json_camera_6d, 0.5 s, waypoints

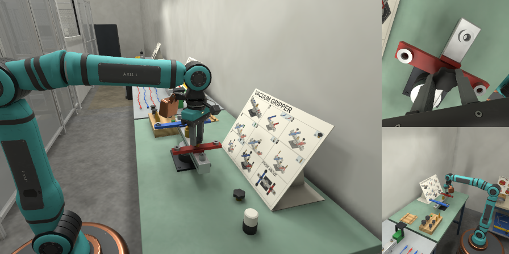R 21 45 784, 2 91 41, -57 35 -75, 34. Camera 513, -2 -91 -41
{"arm": {"position": [0.021, 0.045, 0.784], "rotation": [0.821, 0.220, -0.527, -0.571, 0.345, -0.745], "gripper": 0.034}}

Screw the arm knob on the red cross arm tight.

{"arm": {"position": [0.020, 0.045, 0.784], "rotation": [0.145, 0.404, -0.903, -0.989, 0.074, -0.126], "gripper": 0.000}}
